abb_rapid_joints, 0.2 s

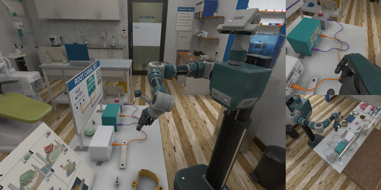R joints 91 8 -95 85 -108 115 17, 567 10 977, 51 0 -86, -36 -91 -21, 23, tips 17 21 106, 16 74 108, 6 43 74, -10 40 66, -21 39 59. Torso joints 685. Base. Camera 716 559 1424, -27 -86 -43, -96 29 2
MoveAbsJ [90.9,8.2,-95.3,85.3,-108.4,114.8,17.4], vmax, fine, tool0;
g_MoveTo 22.7;
Set_thumb [16.7,20.7,106.1];
Set_index [16.4,73.6,107.6];
Set_middle [6.2,43.4,74.2];
Set_ring [-10.0,39.8,66.1];
Set_little [-21.2,39.4,59.2];
Set_torso [684.6];
Set_base [0.0,0.0,0.0];

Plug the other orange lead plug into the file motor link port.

MoveAbsJ [103.7,7.4,-106.5,91.7,-92.7,107.0,24.2], vmax, fine, tool0;
g_MoveTo 22.9;
Set_thumb [16.7,20.5,106.1];
Set_index [16.0,74.0,107.6];
Set_middle [6.3,43.4,74.1];
Set_ring [-10.1,40.5,65.2];
Set_little [-21.6,39.3,58.5];
Set_torso [681.0];
Set_base [0.2,0.0,0.0];
